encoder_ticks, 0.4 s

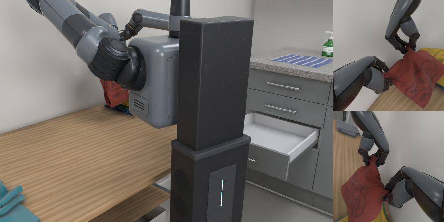R joints 77 61 -61 93 97 -59 -6, 662 -111 1038, 2 3 -100, 60 80 4, 3, tips 16 32 124, 24 52 125, 6 51 126, -13 47 121. L joints 120 49 -111 111 71 -55 95, 610 -3 1033, 5 0 -100, -100 2 -5, 0, tips 18 -44 122, 25 -66 123, 6 -55 128, -13 -53 121. Torso joints 609. Base. Camera -813 662 1394, 76 -55 -34, -58 -82 2
2923,2739,1356,3105,3149,1380,1981,3,16,32,124,24,52,125,6,51,126,-13,47,121,3410,2602,784,3311,2855,1419,3125,0,18,-44,122,25,-66,123,6,-55,128,-13,-53,121,609,0,0,2048

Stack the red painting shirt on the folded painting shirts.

2924,2738,1356,3106,3148,1379,1983,0,23,75,102,22,26,112,6,35,117,-13,47,121,3410,2605,784,3314,2854,1420,3126,0,22,-77,101,24,-49,118,6,-35,117,-13,-53,121,609,17,-2,1918
